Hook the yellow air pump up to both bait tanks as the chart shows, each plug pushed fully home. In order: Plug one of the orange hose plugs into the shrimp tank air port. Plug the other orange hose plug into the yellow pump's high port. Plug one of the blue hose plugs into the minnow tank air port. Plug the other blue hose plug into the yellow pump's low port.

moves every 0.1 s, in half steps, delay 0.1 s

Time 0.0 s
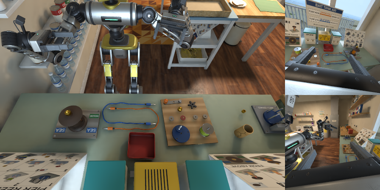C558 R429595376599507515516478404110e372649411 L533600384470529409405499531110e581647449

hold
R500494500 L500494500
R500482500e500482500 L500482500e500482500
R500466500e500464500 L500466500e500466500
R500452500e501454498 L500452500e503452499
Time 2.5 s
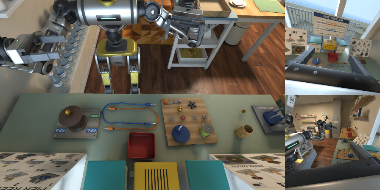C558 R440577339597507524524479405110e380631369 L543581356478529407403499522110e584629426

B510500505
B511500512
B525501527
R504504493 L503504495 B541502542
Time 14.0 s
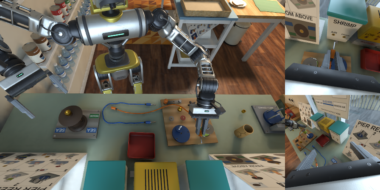C558 R429604303564557449438500421110e352562388 L570655292500575434400500500014e584634396

L497558448
L498530459
L497510473
L497502484
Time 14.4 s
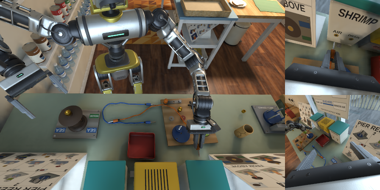C558 R429604302564557449438500421110e352562388 L571668281502575434400500497014e578638388

hold
L499500497
hold
hold
L500500487
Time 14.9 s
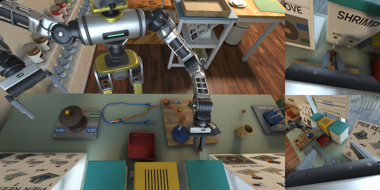C558 R429604303564557449438500421110e352562388 L570669279502575434400500498014e577638386

L500500475502500501500
L500500475
L500500483
L500498487
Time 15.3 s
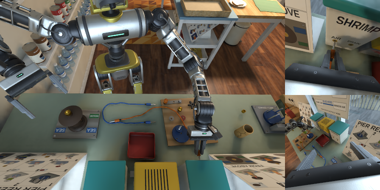C558 R429604302564557449438500421110e352562388 L570669275501576435400500498014e575637382

L499498485
L499498478
L499498474
L499498472
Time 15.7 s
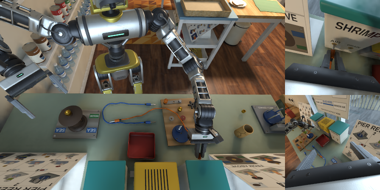C558 R429604303564557449438500421110e352562388 L571669272501576435400500498014e573636379

L499500466
L500496464
L501496462
L499496472
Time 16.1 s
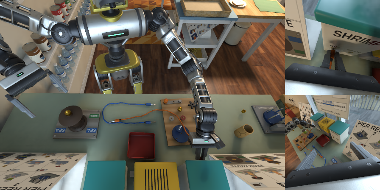C558 R429603303564557449438500421110e352562388 L571669268501577437400500498014e570634374

hold
hold
hold
hold
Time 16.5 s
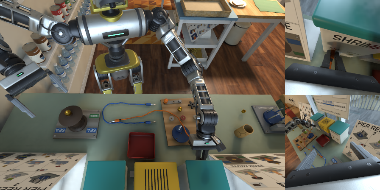C558 R429603303564557449438500421110e352562388 L571669267501578437400500498014e569633373

L500496489
L500496500
L499496502
L499496502496498499515
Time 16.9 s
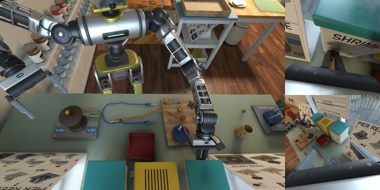C558 R429604302564557449438500421110e352562388 L570669267501577436400500498014e570634374

L498498499
L499496502500500500500
L498480512
L495456528e516502520
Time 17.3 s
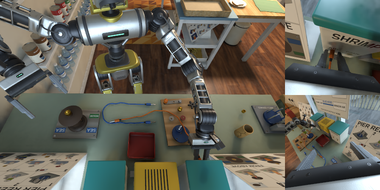C558 R429604302564557449438500421110e352562388 L570668267502576435400500498029e570634375

L481436548
L464428566500504500500
L448432577500518500500
L434444581499534502500
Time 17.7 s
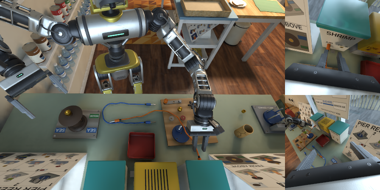C558 R429604303564557449438500421110e352562388 L565654279500576434400500500029e576634381

L422458577497544501500
L413470571497550501500
L407480567497554501500
L401490565499554502500
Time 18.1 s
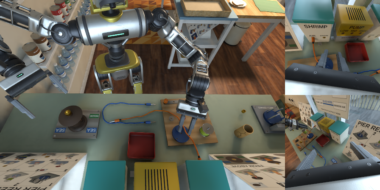C558 R429604303564557449438500421110e352562388 L548645294479574436405501532029e582634391

L398496562499552504500
L395502558499554504500
L392506553499554504500
L393510551499552504500
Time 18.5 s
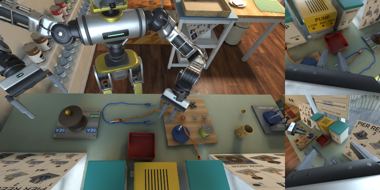C558 R429604303564557449438500421110e352562388 L526644307455572448425500566029e583635393

L395518550497552503500
L398524549499552504500
L401536548499552504500
L407548541499550502500
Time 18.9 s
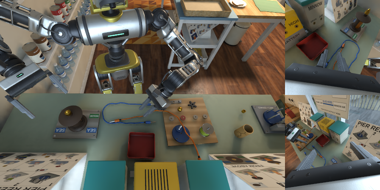C558 R429604303564557449438500421110e352562388 L503649318437571468455500589029e578639389

L418564533499536502500
L435572522499520502500
R500500500 L458564511499508502500
L478544503
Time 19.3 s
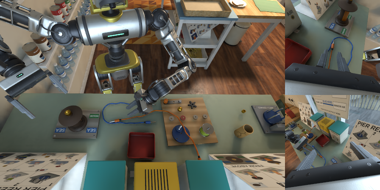C558 R429604303564557449438500421110e352562388 L487662324430569483477500597029e570645386

L492528499500500500500
L496514501
L498506499
hold
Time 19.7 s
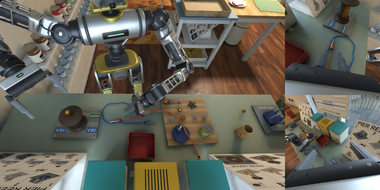C558 R429604302564557449438500421110e352562388 L485668324430569484477500597029e567648387

hold
hold
L496520499500500500489
L492540497
L492552497e483520513
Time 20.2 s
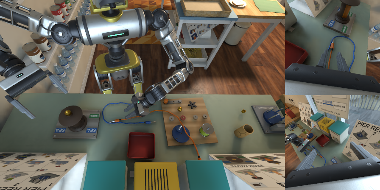C558 R429604303564557449438500421110e352562388 L485669324430569483477501597018e567649387

L494552498
L496542499
L498530499500500500536
L500516500
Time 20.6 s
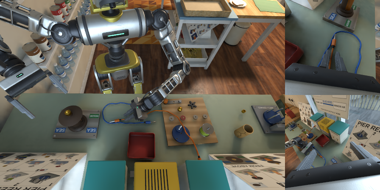C558 R429604302564557449438500421110e352562388 L483680323430569484478500597018e564652390

hold
hold
L500504500503498499489
L487504495
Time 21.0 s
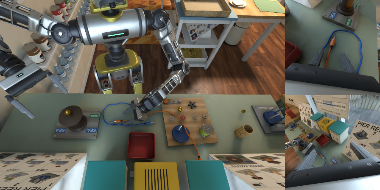C558 R429604303564557449438500421110e352562388 L483681323429569483478501597054e564653390

L473504493501500498479
L459500490500500500500
L457498491
L463498491
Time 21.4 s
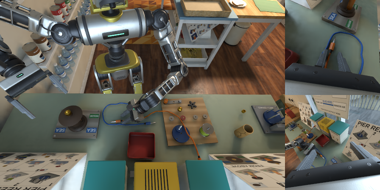C558 R429604302564557449438500421110e352562388 L478682322430569484477500597033e560654388

L475498493
L486500497
L494500500500500500497
L500500500
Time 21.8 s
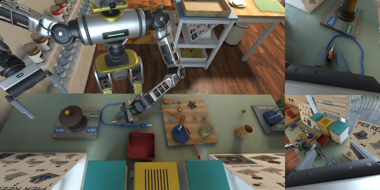C558 R429604302564557449438500421110e352562388 L472682321430569484477500597033e556654385

hold
hold
hold
L504500499500508500500
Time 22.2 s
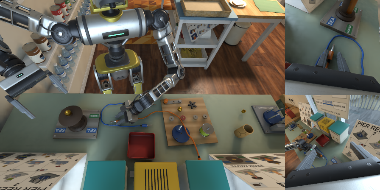C558 R429604302564557449438500421110e352562388 L472682321430569484477500597030e556654384

L508500496500516500500
L508500494500518500500
L506500496500514500500
L503500499500508500500
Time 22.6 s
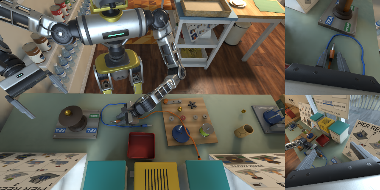C558 R429604302564557449438500421110e352562388 L473682320429569491487500599030e556653382

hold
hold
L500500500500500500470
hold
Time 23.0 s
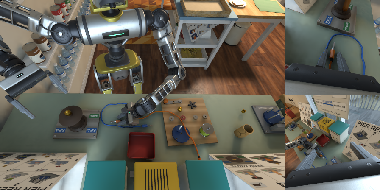C558 R429604302564557449438500421110e352562388 L473682320428569492489500599025e556652381

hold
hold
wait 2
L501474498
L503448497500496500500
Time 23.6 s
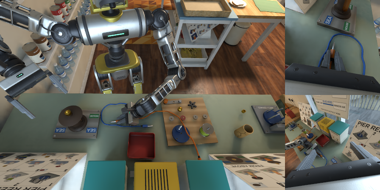C558 R429604302564557449438500421110e352562388 L473681320428569493489500599014e556652381

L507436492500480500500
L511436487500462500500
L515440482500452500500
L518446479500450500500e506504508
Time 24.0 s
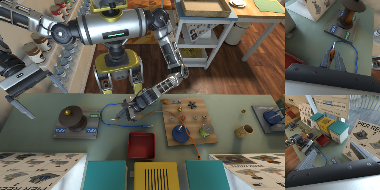C558 R429604302564557449438500421110e352562388 L475668318431570479471500596015e559650380

L529454472500448500500e500506506
L537460468500448500500
L542466464500448500500
L547474463500448500500
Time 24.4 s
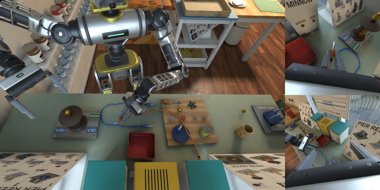C558 R429604302564557449438500421110e352562388 L482658312444570455437500578015e560650382

L550480460500448500500
L551486458500448500500
L548490455500448500500
L546498453500448500500
